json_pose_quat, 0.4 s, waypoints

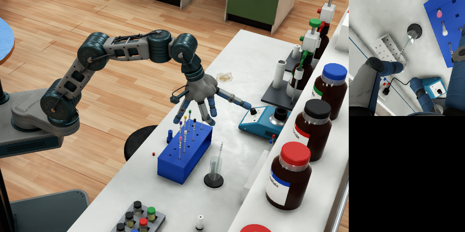R 622 -405 260, 35 -22 -91, 47 88 -3, 27, tips 0 -23 157, 122 0 140, 0 23 157, -122 0 140. Camera 99 -1512 1253, 26 73 -63, 95 -30 4
{"arm": {"position": [0.622, -0.405, 0.260], "rotation": [0.199, 0.236, 0.949, -0.066], "gripper": 0.027, "thumb": [0.000, -0.023, 0.157], "index": [0.122, 0.000, 0.140], "middle": [0.000, 0.023, 0.157], "ring": [-0.122, 0.000, 0.140]}}

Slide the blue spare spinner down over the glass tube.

{"arm": {"position": [0.556, -0.253, 0.231], "rotation": [0.189, 0.122, 0.974, -0.025], "thumb": [0.000, -0.024, 0.157], "index": [0.124, 0.000, 0.138], "ring": [-0.124, 0.000, 0.139]}}
